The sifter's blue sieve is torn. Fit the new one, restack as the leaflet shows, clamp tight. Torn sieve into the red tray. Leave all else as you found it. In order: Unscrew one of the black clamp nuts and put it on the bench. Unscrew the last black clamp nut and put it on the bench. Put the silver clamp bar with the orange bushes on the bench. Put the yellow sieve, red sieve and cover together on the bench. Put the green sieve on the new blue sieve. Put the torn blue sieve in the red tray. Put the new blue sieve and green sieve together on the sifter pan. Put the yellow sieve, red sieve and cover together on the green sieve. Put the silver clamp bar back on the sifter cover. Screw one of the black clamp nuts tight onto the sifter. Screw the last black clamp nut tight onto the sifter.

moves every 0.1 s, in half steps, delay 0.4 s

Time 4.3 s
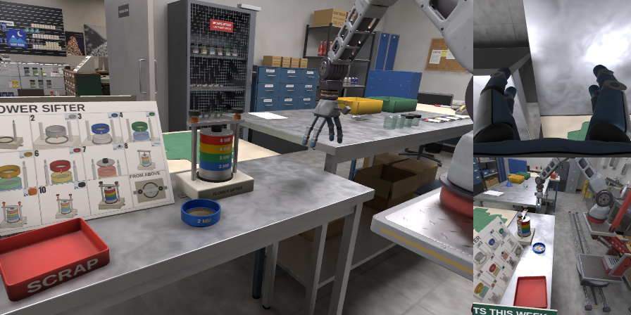C516 R583560520500600500418500443126t518426647i518574647m482574647r482426647e599433452

hold
B500505500
B500518500
B500534500
B500547500
B500552499
B500551499
B500542499
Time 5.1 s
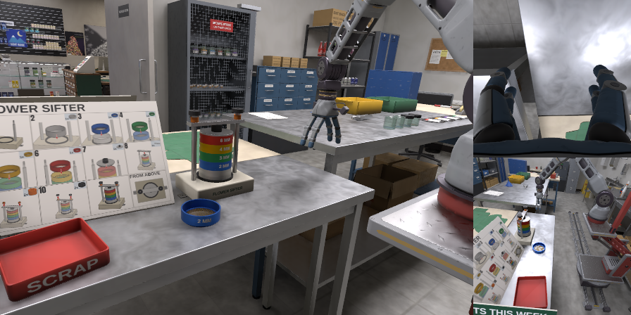C516 R580560517500600500418500443126t518426647i518574647m482574647r482426647e596433450

B500528500
hold
hold
hold
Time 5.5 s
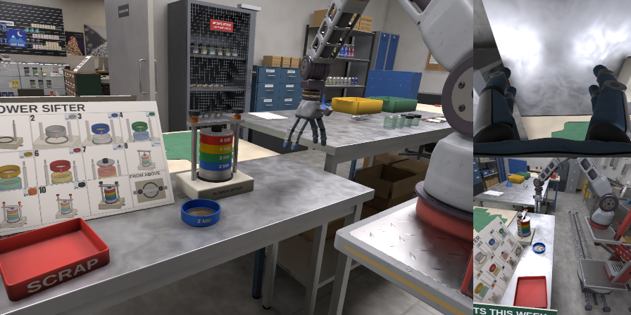C516 R565560506500600500418500443126t518426647i518574647m482574647r482426647e580433438

hold
hold
R500498500500502500500
R495494497500512500500t500504500i500496500m500496500r500504500
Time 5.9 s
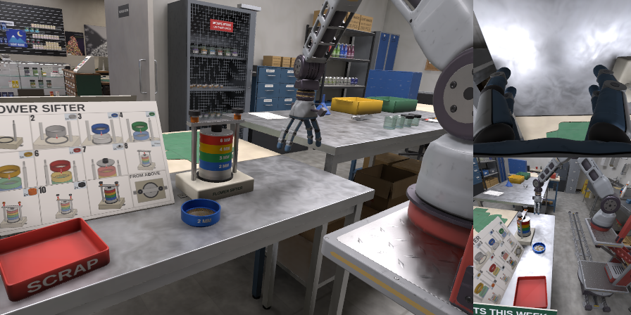C516 R559560502500600500418500443126t518426647i518574647m482574647r482426647e574433434

R489486497500528500500t500507500i500493500m500493500r500507500
R479474492500556500500t500510500i500490500m500490500r500510500
R470462490500582500500t500510500i500490500m500490500r500510500
R463454486500598500500t500509500i500490500m500490500r500510500
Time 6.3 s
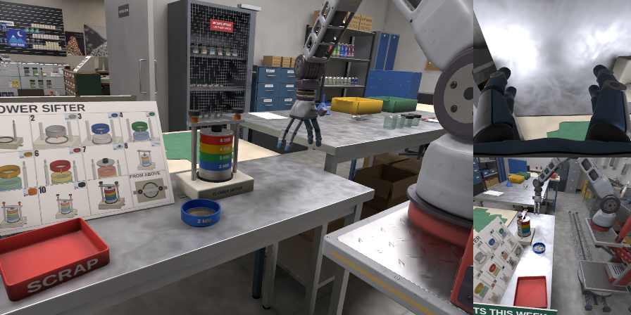C516 R559559503500600500418500443126t518426647i518574647m482574647r482426647e574433434

R461450486500606500500t500507500i500490500m500490500r500510500
R458448485500610500500t500505500i500489500m500489500r500511500
R458448485500612500500t500505500i500491500m500491500r500509500
R458450485500610500500t500506500i500496500m500496500r500504500
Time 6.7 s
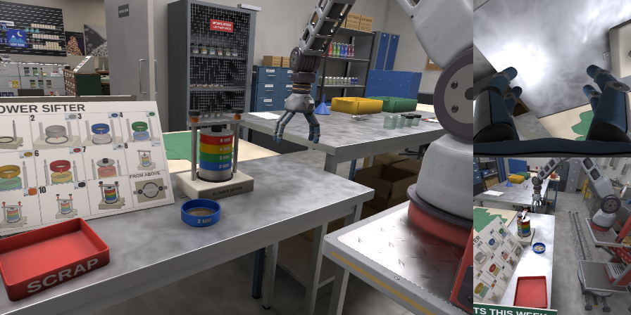C516 R554553501500600500401500488107t518438647i518562647m482562647r482438647e572430431

R460450485501610502500t500505500i500501500m500501500r500499500
R459448487501610502500t500505500i500486499m500486499r500514499
R458448485498612501500t500497500i500499500m500499500r500501500
R458450485498612501500t500500499i500500499m500500499r500500499
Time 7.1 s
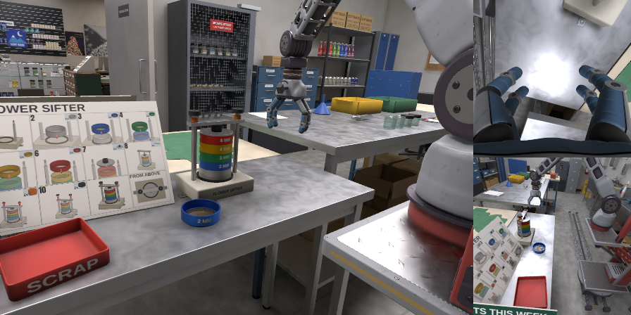C516 R545542498500600500423500563088t518446647i518550647m482550647r482450647e569425425

R460450485500612500500t500502500i500501500m500501500r500499500
R458450485500610500500t500504500i500502500m500502500r500498500
R456452486500610500500
R456456486500610500500
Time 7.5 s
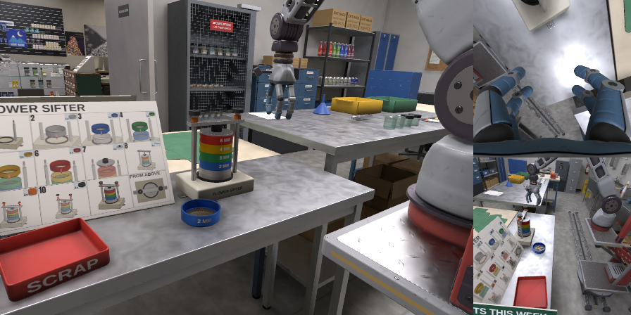C516 R536531494500600500493500600080t518449647i518544647m482544647r482456647e566421419

R454460484500612500500
R451468481500612500500
R447476482500610500500
R444484481500610500500
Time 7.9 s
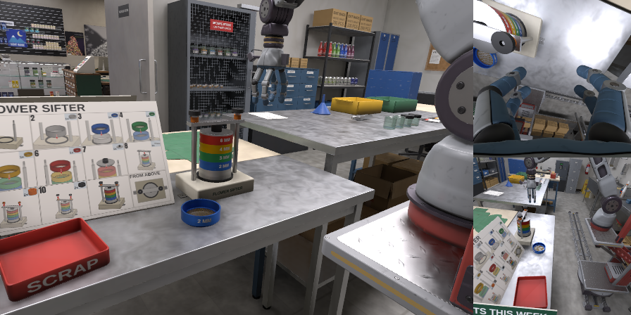C516 R527521491500600500568500573080t518452647i518547647m482547647r482453647e564418414

R442492479500610500500
R444502479500600500500
R451508483501586502500
R468516489501558502500
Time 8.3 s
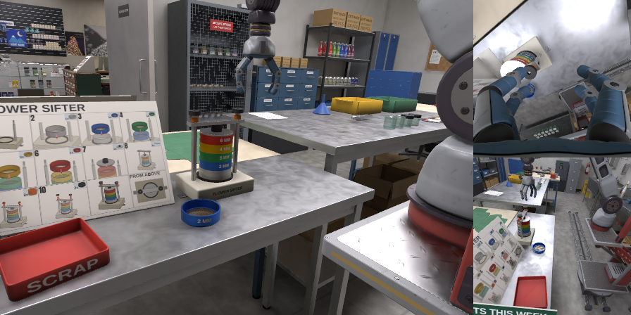C516 R516514488500600500600500501080t518452647i518547647m482547647r482453647e560417411

R484520494500530500500
R494516500
R498506501500502500500
hold
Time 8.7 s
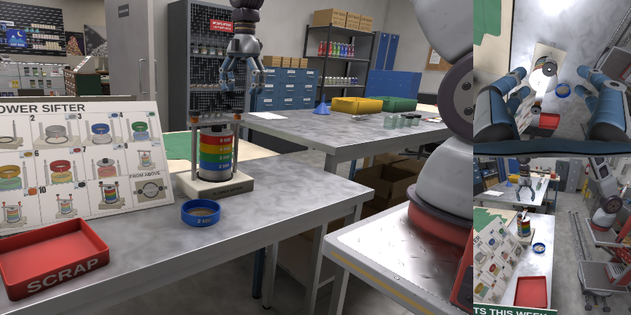C516 R505515484500600500578500437080t518452647i518547647m482547647r482452647e555418410

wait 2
R502508501t500503500i500497500m500497500r500503500
R503520503t500507500i500493500m500493500r500507500
R504532505t500510500i500490500m500490500r500510500
R501538504t500510500i500489500m500489500r500511500
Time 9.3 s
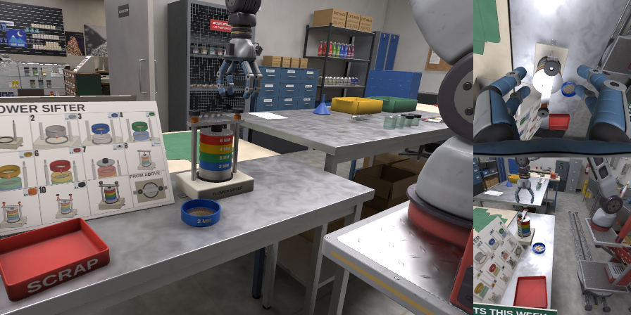C516 R504517484500600500573500431080t518452647i518547647m482547647r482452647e553420411

R501540502t500510500i500489500m500489500r500511500
R501536502t500510500i500488500m500488500r500512500
R502526501t500511500i500488500m500488500r500512500
R500518500t500511500i500488500m500488500r500512500
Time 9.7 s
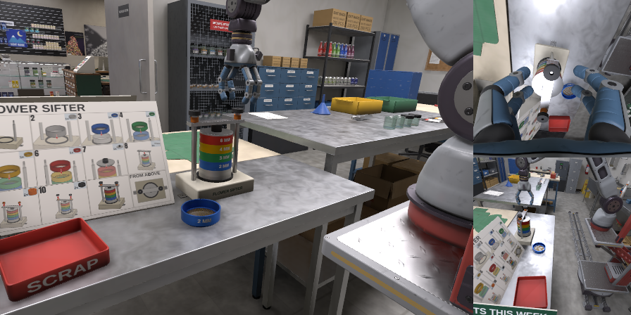C516 R504522484500600500573500431065t518460647i518540647m482540647r482460647e553421412

R500510500t500511500i500488500m500488500r500512500
Rt500511500i500488500m500488500r500512500
Rt500503499i500497499m500497499r500503499
R500498500500492500500t500506498i500492497m500492497r500508497
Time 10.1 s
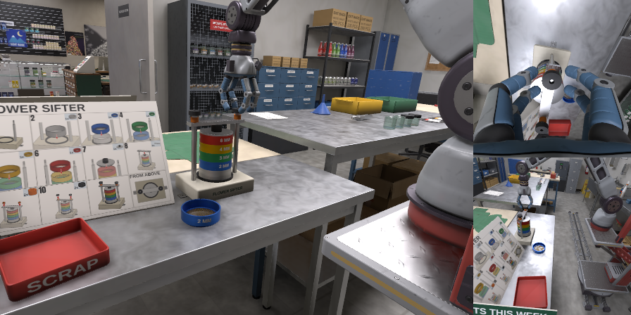C516 R504529484500600500573500431038t518473647i518527647m482527647r482473647e551423414

R500498500500450500500t500509497i500488495m500488495r500513495
R500500500500406500500t500512496i500484494m500484494r500517494
R500500500500384500500t500506498i500491497m500491497r500510497
R500500500500378500500m500491497r500510497
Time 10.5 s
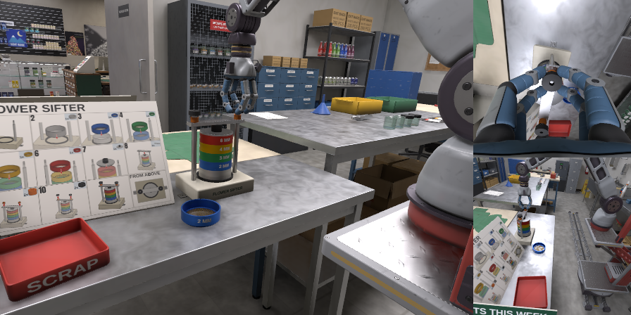C516 R504530484500600500573500432017t518483646i518516646m482516647r482483647e551423415

R500498500500378500500t500506497i500490496m500490496r500511495
R500500500500378500500t500507497i500488495m500488495r500513495
R500500500500378500500t499508497i500487495m500487495r500514494
R500500500500378500500
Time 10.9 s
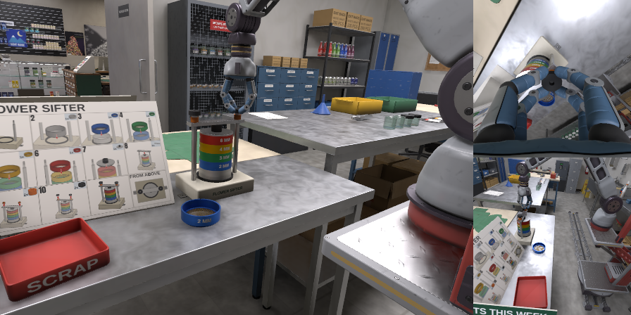C516 R504530484500600500600500493009t519487645i518512645m482512645r482487646e551423415

R500498500500378500500
R499498498500378500500
R499500498500378500500
R500500500500378500500
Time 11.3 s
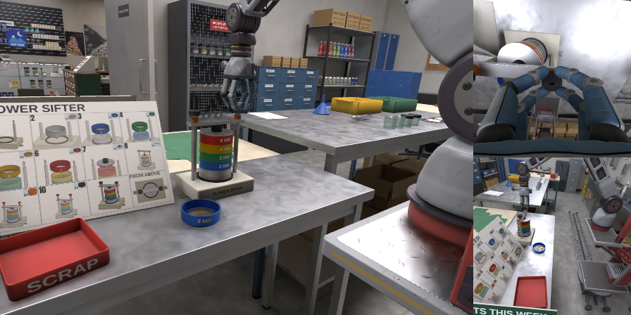C516 R504530485500600500568500573008t519488645i518512645m482512645r482488645e551423415

R500500500500378500500
R502500499499378498500
R502500499499378498500
R500500500500378500500
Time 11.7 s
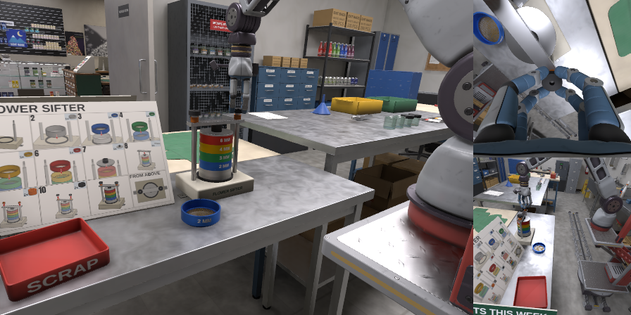C516 R504530485500600500485500599008t519488645i518512645m482512645r482488645e551423414

R500500500500378500500
R502498499500378500500
R502500499499378498500
R500500500499378498500
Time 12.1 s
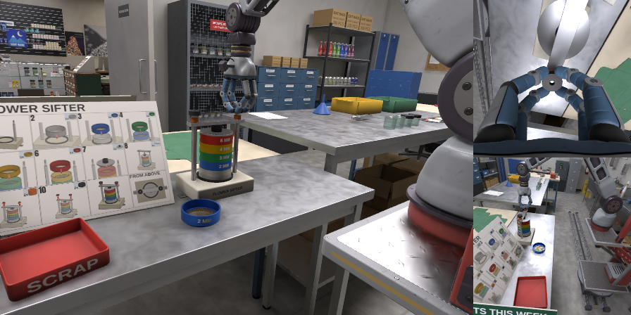C516 R504530485500600500413500550008t519488645i518512645m482512645r482488645e551423414

R500500500500378500500
R502500499500378500500
R502498499500378500500
R500500500500378500500
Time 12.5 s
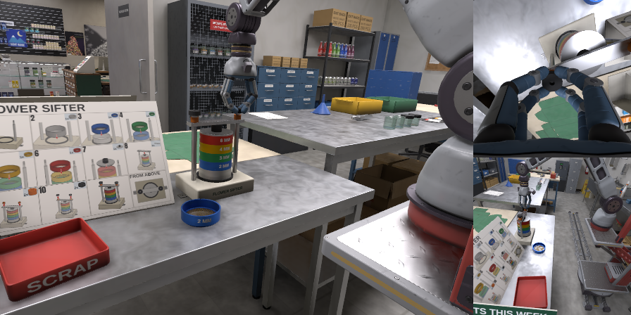C516 R504530484500600500407500464008t519488645i518512645m482512645r482488645e551423414

R500500500500378500500
R500498500502386499500
R500500500502428499500
R500500500500472500500
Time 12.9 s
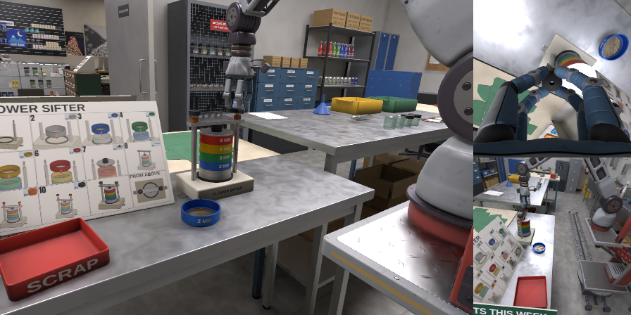C516 R504529484500600500470500405008t519488645i518512645m482512645r482488645e551423415

Rt500506498i500490496m500490496r500510496
Rt500504498i500493497m500492497r500508497
Rm500493497
Rt499501499i500496498m500496498r500504498
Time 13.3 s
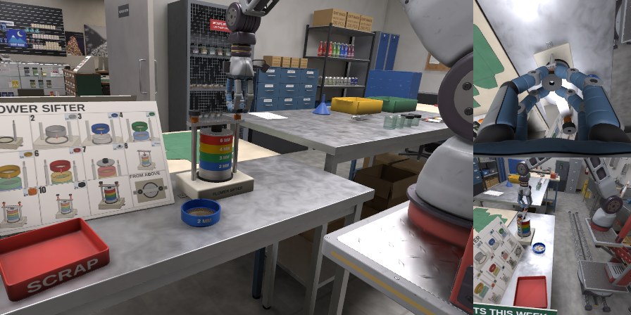C516 R504529484500600500534500406008t519488645i518512645m482512645r482488645e551423414

Rt499496500i500503500m500503500r500497500
R500500500500502500500t499492501i500508501m500508501r500492501
Rt500492501i500509501m500509501r500492501
Rt500494501i500509501m500509501r500492501
R500500500500508500500t500498501i500504501m500504501r500497501
R500500500500550500500i500501500m500501500r500499500
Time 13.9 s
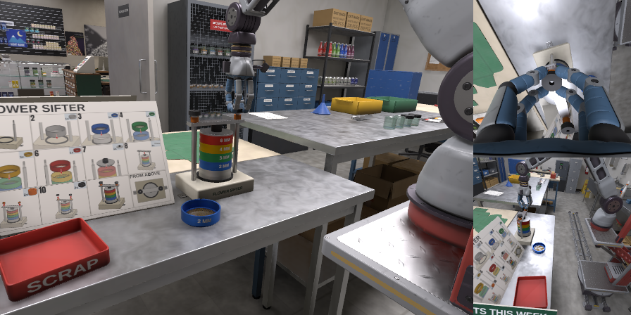C516 R504529484500600500535500406012t519485645i518513645m482514645r482486646e551423414

R500500500500594500500t500501500i500499500m500499500
R500500500500616500500i500499500r500501500
R500500500500622500500
R500500500500622500500
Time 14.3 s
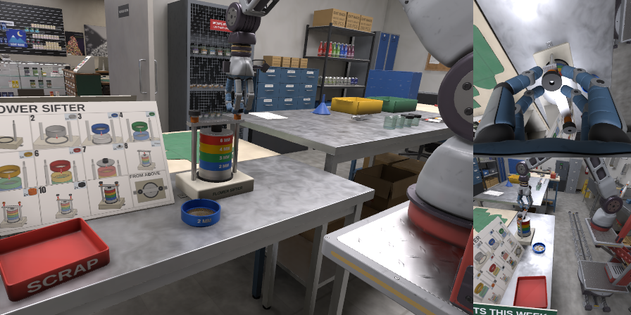C516 R504529484500600500528500404028t518478647i518522646m482522647r482478647e551423414

R500500500500622500500
R500500500500622500500
R500500500500622500500
R500500500500622500500
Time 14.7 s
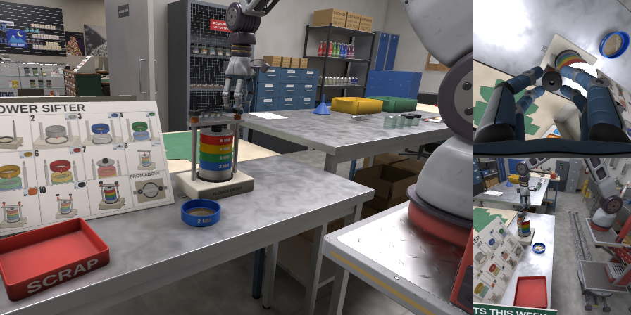C516 R504529484500600500447500415026t518479647i518521646m482521647r482479647e551423414

R500500500500622500500
R500500500500622500500
R500500500500620500500
R500500500501620502500
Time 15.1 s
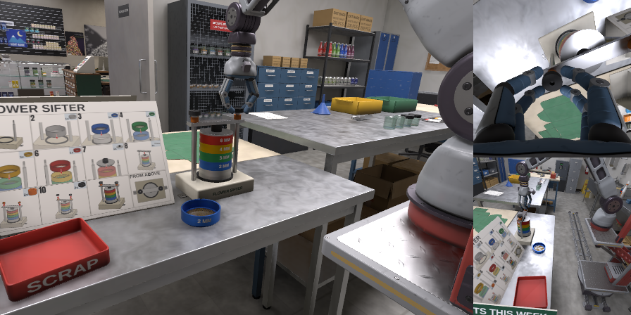C516 R504529484500600500401500489026t518479647i518521646m482521647r482479647e551423414

R500500500501622502500
R502500499500622500500
R500500500500622500500
R500500500500622500500
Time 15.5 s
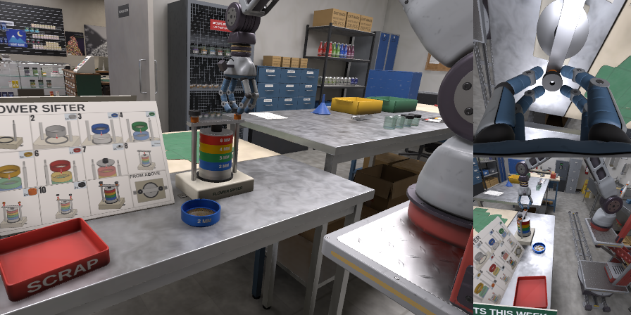C516 R504529484500600500429500570026t518479647i518521646m482521647r482479647e551423414

R500500500500622500500
R500500500500622500500
R500500500500622500500
R500500500500622500500
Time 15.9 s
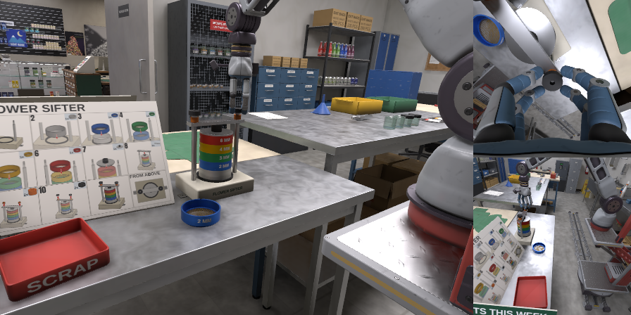C516 R504529484500600500511500599026t518479647i518521646m482521647r482479647e551423414

R500500500500622500500
R500500500500620500500
R500500500500620500500
R500500500500622500500
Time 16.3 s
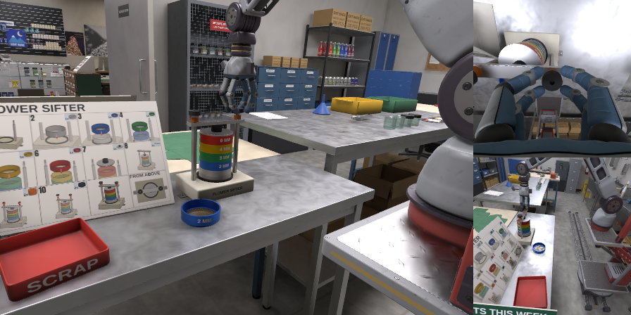C516 R504529484500600500584500554026t518479647i518521646m482521647r482479647e551423414

R500500500500614500500
R500500500500572500500
hold
R500500500500504500500
